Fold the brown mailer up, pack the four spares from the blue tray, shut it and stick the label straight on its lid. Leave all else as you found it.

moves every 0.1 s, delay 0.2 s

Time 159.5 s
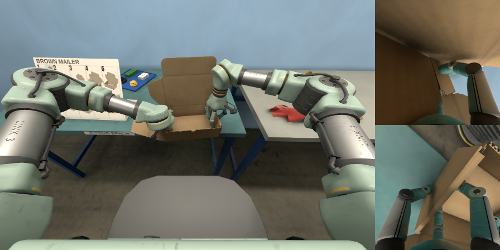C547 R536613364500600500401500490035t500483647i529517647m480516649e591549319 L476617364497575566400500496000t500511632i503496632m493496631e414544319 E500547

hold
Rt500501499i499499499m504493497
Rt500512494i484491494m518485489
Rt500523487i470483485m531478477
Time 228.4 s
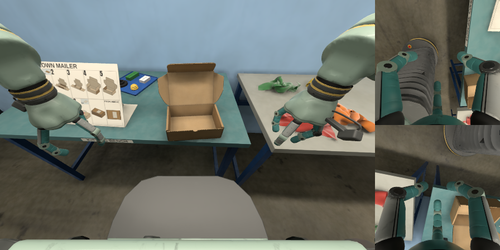C547 R575576309500600500406500535044t500470647i526515647m474515647e635530275 L425576306500600500466500594089t500552647i546473647m455474647e369519265 E500547

R500480499e499481501 L500480499e500484502
R500472499e499475501 L500472499e501475502
R500466499e499470501 L500466499e501470501
R500466499e499469502 L500466499e501469501
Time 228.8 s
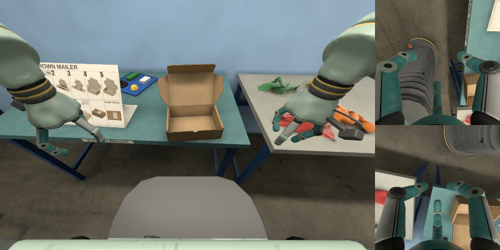C547 R575575308500600500406500535044t500470647i526515647m474515647e635529274 L425576306500600500466500594089t500552647i546473647m455474647e369518265 E500547

R500466499e499469501 L500466499e501469501
R500470499e499471501 L500470499e501471502
R500471499e499472501 L500471499e501472502
R500472499e499473502 L500472499e501472502
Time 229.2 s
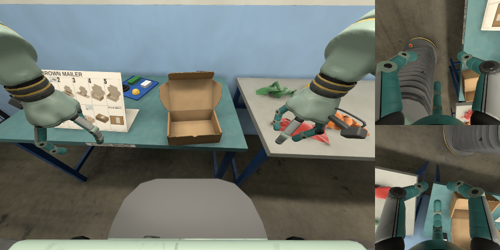C547 R575574309500600500406500535044t500470647i526515647m474515647e635528274 L425574306500600500466500594089t500552647i546473647m455474647e369518265 E500547

R500472499e499472502 L500472499e501472502
R500471499e499472502 L500471499e501471502
R500470498e499471501 L500470498e501471501
R500471498e499472501 L500471498e501472501
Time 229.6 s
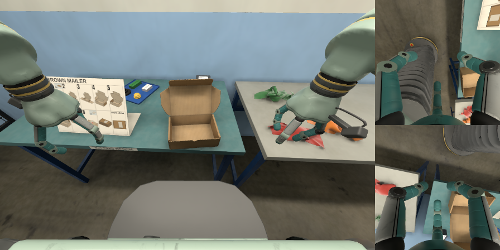C547 R575574309500600500406500535044t500470647i526515647m474515647e635528274 L425574306500600500466500594089t500552647i546473647m455474647e369517265 E500547

R500473498e499473501 L500473498e501473502
R500476499e500475502 L500476499e500474502
R500481499e500478502 L500481499e500477503
hold
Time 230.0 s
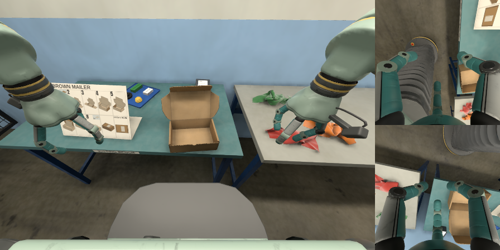C547 R575574308500600500406500535044t500470647i526515647m474515647e635528274 L425574306500600500466500594089t500552647i546473647m455474647e369518264 E500547

hold
hold
hold
hold
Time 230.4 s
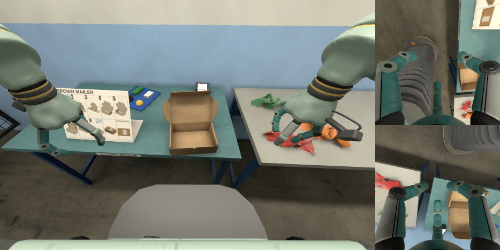C547 R575576308500600500406500535044t500470647i526515647m474515647e635530274 L425577306500600499466500594089t500552647i546473647m455474647e368520265 E500547

B500501498
B500504492
L500498499 B500509484
B499514476
B499518468
